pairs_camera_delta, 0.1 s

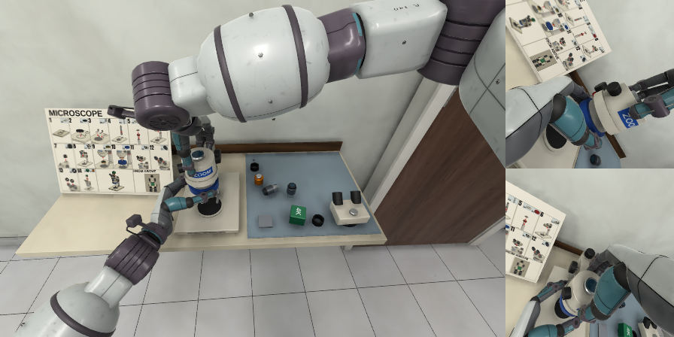R -148 -31 584, -2 73 68, 21 -67 72, 80, tips 19 8 153, 35 108 155, 9 108 154. L -153 54 650, 82 -37 43, 56 43 -71, 86, tips 20 -11 156, 34 -114 157, 9 -121 155. Base. Head -3 43. Camera 1350, 0 -73 -68

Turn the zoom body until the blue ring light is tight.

R: position x=+0 y=+0 z=-2 rotation rx=+0.0 ry=+13.3 rz=+11.0 grip=-15 thumb thumb_x=+4 thumb_y=+20 thumb_z=-1 index index_x=-2 index_y=-11 index_z=+0 middle middle_x=+0 middle_y=-10 middle_z=-1 | L: position x=+0 y=-1 z=+0 rotation rx=+0.0 ry=-0.1 rz=+0.0 grip=-15 thumb thumb_x=+1 thumb_y=-9 thumb_z=+1 index index_x=-1 index_y=+9 index_z=+1 middle middle_x=+0 middle_y=+1 middle_z=+0 | base forward=+0 left=+0 turn_left=+0.0
